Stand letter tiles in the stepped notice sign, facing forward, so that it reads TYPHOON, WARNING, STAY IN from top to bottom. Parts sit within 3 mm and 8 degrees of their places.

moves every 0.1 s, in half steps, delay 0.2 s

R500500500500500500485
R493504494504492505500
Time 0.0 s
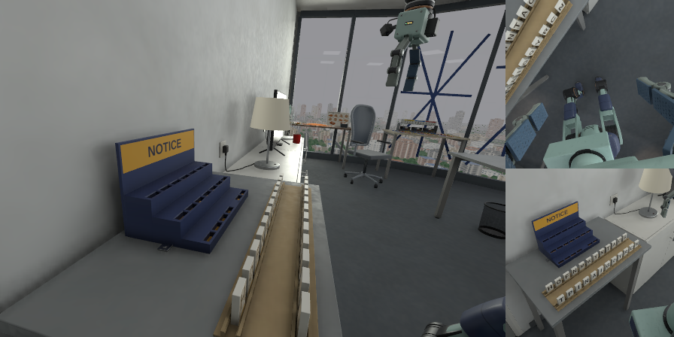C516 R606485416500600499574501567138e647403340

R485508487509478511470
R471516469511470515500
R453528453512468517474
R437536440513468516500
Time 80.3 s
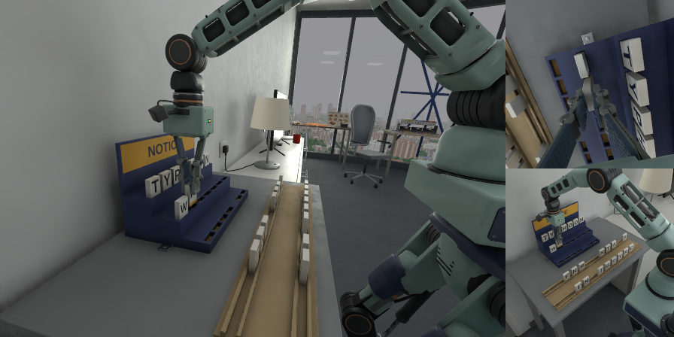C516 R469551372502600498403502523011e545441363

R500514500
hold
hold
R500502500500500500519
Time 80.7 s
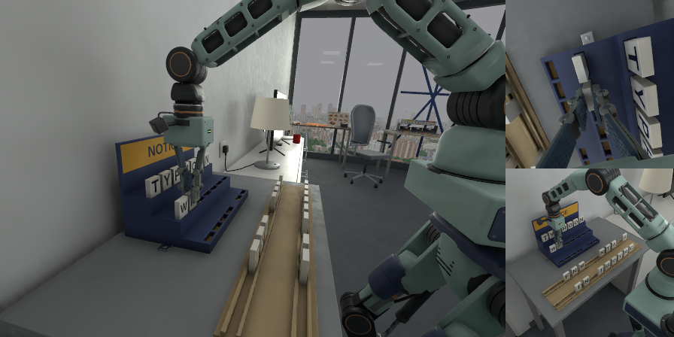C516 R469555372501600498403502523011e545443364

hold
hold
hold
R500496500
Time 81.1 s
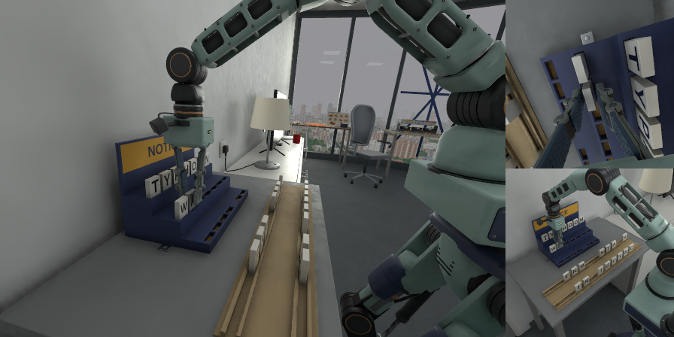C516 R469555372501600498403502523030e545443364

R500478500e508490492
R503456503
R518446512
R536448523
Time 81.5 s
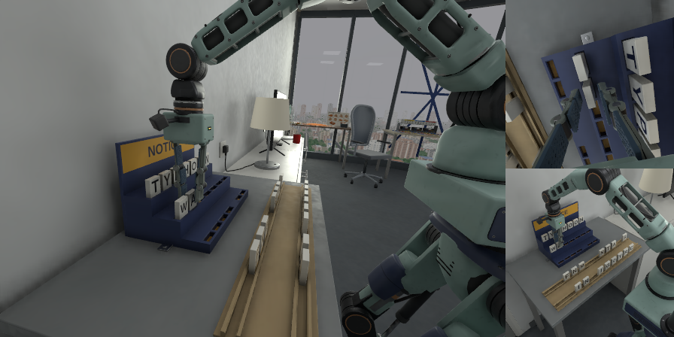C516 R469550372501600498403502523030e546441363

R558460538
R576474550
R587486556
R587494556
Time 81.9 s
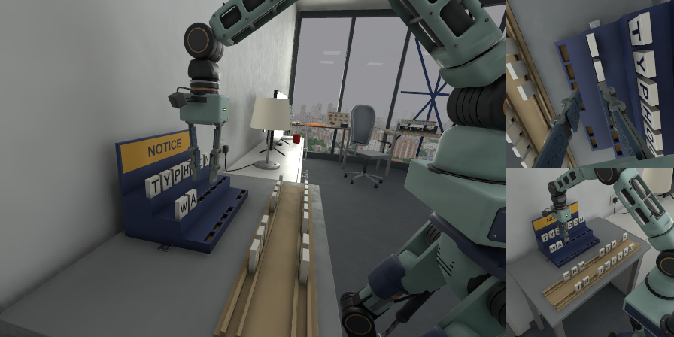C516 R481542380501600498403501523030e556429366

R587498554
R587502556
R587506556
R585508555
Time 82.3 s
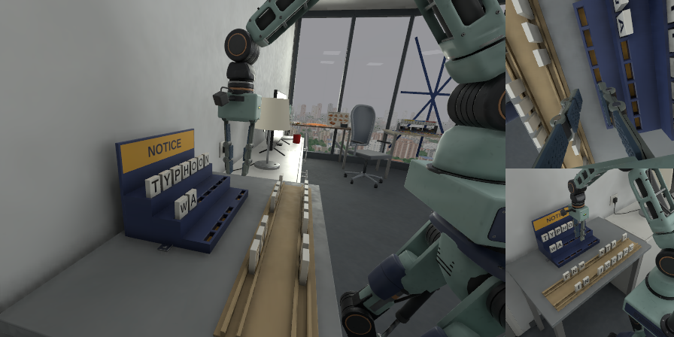C516 R501541392500600498403501523030e567420371

R587512554e536480513
R587514554
R584514553
R585516555
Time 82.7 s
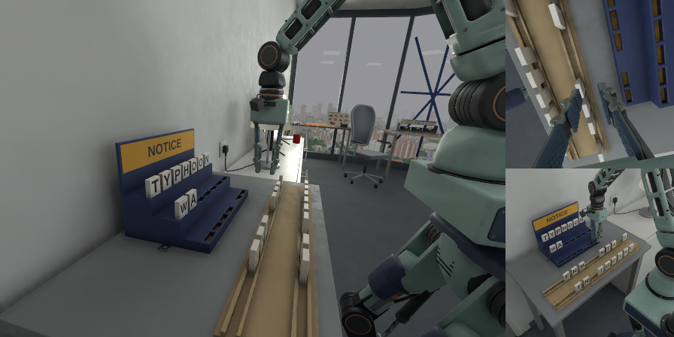C516 R519544404500600498403501523030e576415375

R587522554
R584524553501500497500
R581528552
R575532548
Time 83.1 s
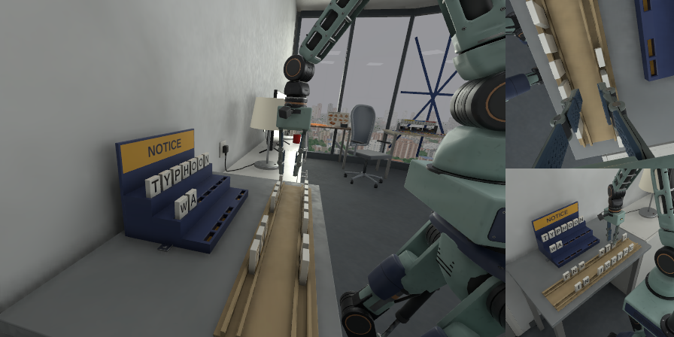C516 R538548416501600498403501523030e582413380

R560536537
R536532523
R518526512
R506516504
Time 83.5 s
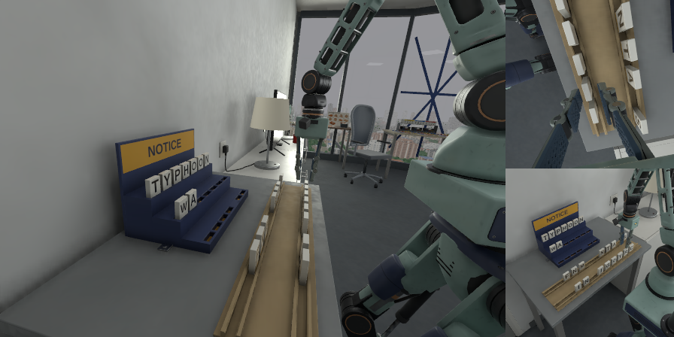C516 R551555424501600498403502523030e583414387

R500508500
hold
hold
hold
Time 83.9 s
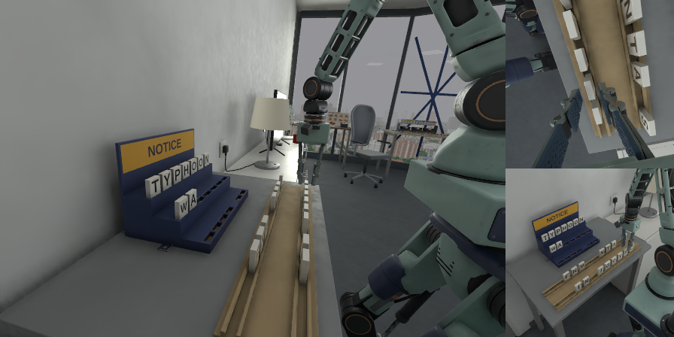C516 R551558425501600498403502523030e582415388

hold
R500514500
R500528500
R500534500
R500532500
R502524499
